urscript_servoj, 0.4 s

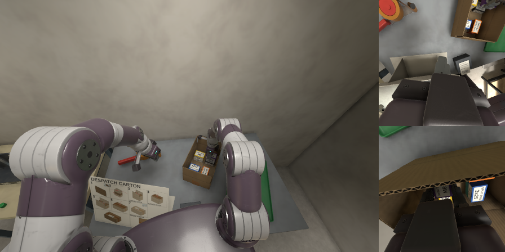R joints 14 48 50 52 0 31 113, 485 -295 115, -1 0 -100, -79 61 1, 44. L joints -17 2 41 99 21 30 -38, 408 43 347, 11 -22 -97, -61 -79 10, 0. Torso joints 861. Base. Camera 21 -22 957, 66 -18 -73, -26 -97 0
servoj([0.2454, 0.8381, 0.8646, 0.9093, 0.0016, 0.5364, 1.9781]) # right
rq_move(135) # right
servoj([-0.2938, 0.0401, 0.7076, 1.7294, 0.3622, 0.5152, -0.6554]) # left
rq_move(255) # left
set_torso([0.861])
set_base([0.000, 0.000, 0.0000])

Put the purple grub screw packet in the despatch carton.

servoj([0.2450, 0.9834, 0.8388, 0.8273, 0.0010, 0.4926, 1.9791]) # right
rq_move(142) # right
rq_move(254) # left
set_base([0.000, 0.000, -0.0002])
